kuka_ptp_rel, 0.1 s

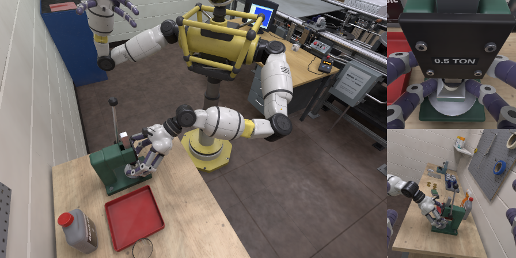R joints 51 49 24 132 -84 85 -93, 514 -396 565, 71 70 -7, 68 -66 33, 202, tips 29 -117 235, 29 116 235, -29 116 235, -29 -116 235. L joints 71 18 -67 89 -134 57 -60, 933 -87 88, 64 -51 -57, -63 -78 0, 79, tips 29 52 235, 29 -52 235, -29 -36 238, -29 36 238. Torso joints 591. Camera 1286 345 882, -63 -24 -74, -39 92 3

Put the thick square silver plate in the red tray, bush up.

L: PTP_REL {A1 0.04, A2 0.33, A3 0.09, A4 0.56, A5 0.08, A6 0.26, A7 0.15}
L: GRIP(79.0)
